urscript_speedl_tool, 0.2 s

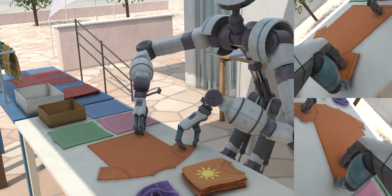R -65 725 1746, -1 100 -1, -24 -1 -97, 39, tips 21 28 154, 30 87 155, 6 88 154. L 161 725 1541, -1 100 0, 95 1 30, 39, tips 21 -28 153, 30 -88 155, 6 -87 155. Base. Camera 747, -2 30 95, 100 5 0

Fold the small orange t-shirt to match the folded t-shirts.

speedl(in_tool([0.000, 0.013, -0.001, 0.00, 0.00, 0.00]), a=5) # right
rq_move(194) # right
set_thumb([0.000, 0.014, 0.000]) # right
set_index([0.000, -0.023, 0.000]) # right
set_middle([0.000, -0.010, 0.000]) # right
speedl(in_tool([0.000, -0.013, -0.002, 0.00, 0.00, 0.00]), a=5) # left
rq_move(192) # left
set_thumb([0.000, -0.010, 0.000]) # left
set_index([-0.003, 0.010, 0.000]) # left
set_middle([0.001, 0.010, 0.000]) # left
set_base([0.000, 0.000, 0.00])
